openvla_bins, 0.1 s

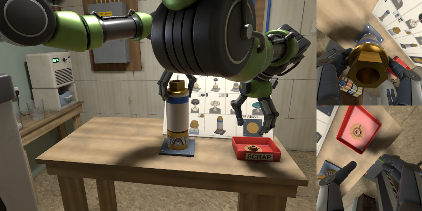R 275 57 626, 5 96 29, 51 22 -83, 59, tips 0 -39 145, 12 38 146, -12 38 146. L 67 -35 723, 4 96 29, 90 -16 40, 69, tips 0 43 145, 12 -44 147, -12 -43 147. Base. Camera 1177, -4 -96 -29

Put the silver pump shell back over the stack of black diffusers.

128 128 128 128 128 128 121 128 128 128 128 128 128 128 128 128 128 128 128 129 156 137 110 128 128 128 128 128 128 128 128 128 128 128 128
